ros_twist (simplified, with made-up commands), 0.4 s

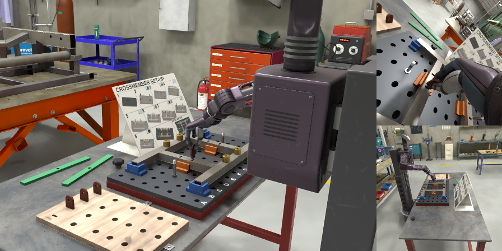R 462 -294 109, 4 0 -100, 100 -1 4, 1, tips 13 32 105, 20 45 106, 5 46 105, -9 36 47, -18 35 42. Base. Camera -188 789 588, 50 -81 -31, -84 -54 3

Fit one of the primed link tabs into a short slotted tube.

twist: {linear: {x: 0.008, y: 0.002, z: -0.005}, angular: {x: -0.04, y: 0.06, z: 0.00}}
gripper: {position: 0.000}
thumb: {thumb_x: 0.000, thumb_y: 0.000, thumb_z: 0.000}
index: {index_x: 0.000, index_y: 0.000, index_z: 0.000}
middle: {middle_x: 0.000, middle_y: 0.000, middle_z: 0.000}
ring: {ring_x: 0.000, ring_y: 0.000, ring_z: 0.000}
little: {little_x: 0.000, little_y: 0.000, little_z: 0.000}
cmd_vel: {linear: {x: 0.000, y: 0.000}, angular: {z: 0.000}}
